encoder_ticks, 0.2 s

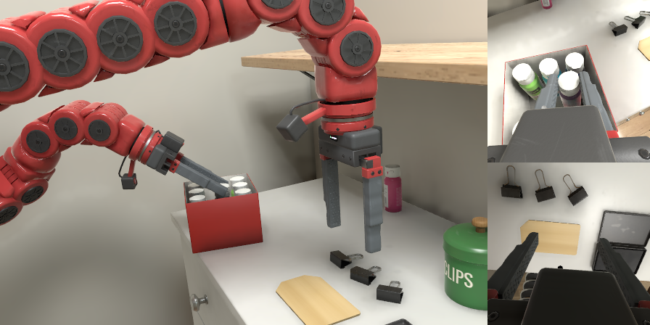R joints -46 33 28 1 -8 -33 -11, 680 -132 112, 0 0 -100, 0 -100 0, 80. L joints 23 4 21 37 63 -27 6, 596 172 106, 75 -29 -59, -36 -93 0, 28. Torso joints 778. Camera 368 -623 376, 32 91 -27, 93 -36 -11
1523,2425,2369,2061,1957,1669,1919,80,2313,2092,2291,2464,2769,1738,2121,28,778

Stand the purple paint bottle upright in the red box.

1524,2425,2369,2061,1957,1669,1919,80,2302,2085,2298,2462,2756,1747,2120,18,778
